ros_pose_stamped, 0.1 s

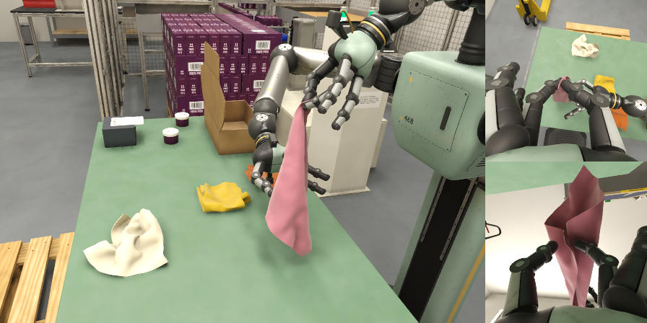R 561 88 163, 12 97 -20, -99 13 1, 25, tips 0 -22 145, 23 102 129, 0 21 147, -23 101 131. L 539 120 379, 70 6 -71, 8 -100 0, 0, tips 0 1 142, 23 -77 145, 0 -9 149, -23 -78 145. Base. Camera 836 689 587, -26 -84 -48, -96 27 4
right_pose: {position: {x: 0.5610, y: 0.0883, z: 0.1628}, orientation: {x: -0.509, y: 0.585, z: 0.419, w: 0.472}}
right_gripper: {position: 0.0253}
right_thumb: {thumb_x: 0.0000, thumb_y: -0.0224, thumb_z: 0.1448}
right_index: {index_x: 0.0230, index_y: 0.1025, index_z: 0.1292}
right_middle: {middle_x: 0.0000, middle_y: 0.0207, middle_z: 0.1467}
right_ring: {ring_x: -0.0230, ring_y: 0.1010, ring_z: 0.1307}
left_pose: {position: {x: 0.5390, y: 0.1200, z: 0.3789}, orientation: {x: -0.924, y: -0.037, z: -0.381, w: 0.016}}
left_gripper: {position: 0.0000}
left_thumb: {thumb_x: 0.0000, thumb_y: 0.0013, thumb_z: 0.1419}
left_index: {index_x: 0.0230, index_y: -0.0775, index_z: 0.1447}
left_middle: {middle_x: 0.0000, middle_y: -0.0085, middle_z: 0.1490}
left_ring: {ring_x: -0.0230, ring_y: -0.0778, ring_z: 0.1447}
base: {forward: 0.0000, left: 0.0000, turn_left: 0.000}

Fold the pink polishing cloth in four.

right_pose: {position: {x: 0.5570, y: 0.0908, z: 0.1628}, orientation: {x: -0.509, y: 0.585, z: 0.420, w: 0.471}}
right_gripper: {position: 0.0157}
right_thumb: {thumb_x: 0.0000, thumb_y: -0.0174, thumb_z: 0.1448}
right_index: {index_x: 0.0230, index_y: 0.1029, index_z: 0.1285}
right_middle: {middle_x: 0.0000, middle_y: 0.0155, middle_z: 0.1467}
right_ring: {ring_x: -0.0230, ring_y: 0.1034, ring_z: 0.1291}
left_pose: {position: {x: 0.5389, y: 0.1199, z: 0.3790}, orientation: {x: -0.924, y: -0.037, z: -0.381, w: 0.016}}
left_thumb: {thumb_x: 0.0000, thumb_y: -0.0204, thumb_z: 0.1281}
left_middle: {middle_x: 0.0000, middle_y: 0.0359, middle_z: 0.1162}
left_ring: {ring_x: -0.0230, ring_y: -0.0782, ring_z: 0.1447}
base: {forward: 0.0001, left: -0.0001, turn_left: 0.000}
